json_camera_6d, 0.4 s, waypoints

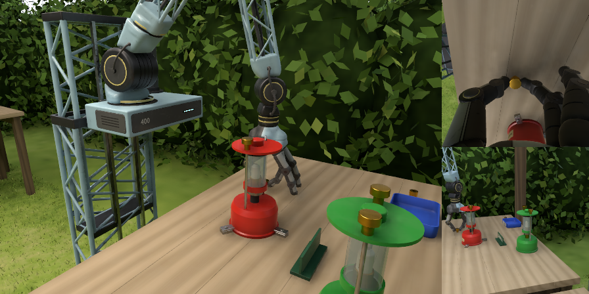R 139 100 967, 0 95 31, 89 15 -43, 18, tips 0 -22 175, 30 95 177, 0 19 178, -30 98 175. Camera 426, 0 -95 -31
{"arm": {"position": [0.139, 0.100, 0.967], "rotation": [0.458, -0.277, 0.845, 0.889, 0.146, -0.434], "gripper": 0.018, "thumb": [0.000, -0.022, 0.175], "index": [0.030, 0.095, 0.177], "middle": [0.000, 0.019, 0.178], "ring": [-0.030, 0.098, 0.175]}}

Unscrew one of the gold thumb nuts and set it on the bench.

{"arm": {"position": [0.139, 0.104, 0.969], "rotation": [0.453, -0.277, 0.848, 0.892, 0.142, -0.430], "gripper": 0.021, "thumb": [0.000, -0.023, 0.175], "index": [0.030, 0.095, 0.177], "middle": [0.000, 0.020, 0.177], "ring": [-0.030, 0.099, 0.175]}}
